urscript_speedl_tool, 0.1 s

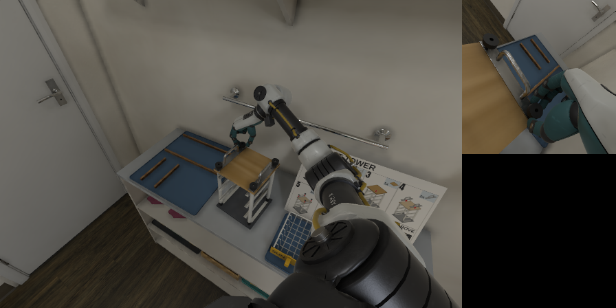R 44 531 626, 0 100 0, -98 0 18, 20, tips 15 29 124, 24 65 126, 6 64 125, -10 41 66, -22 39 59. Base. Head -43 43. Camera 786, 0 68 73, 100 0 0

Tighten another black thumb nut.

speedl(in_tool([0.002, 0.005, 0.003, 0.04, -0.01, 0.00]), a=5)
rq_move(238)
set_thumb([0.000, 0.062, -0.009])
set_index([-0.009, -0.033, -0.008])
set_middle([0.000, -0.029, 0.000])
set_ring([0.001, -0.002, -0.012])
set_little([0.000, 0.000, 0.000])
set_base([0.000, 0.000, 0.00])
set_head([0.00, 0.00])
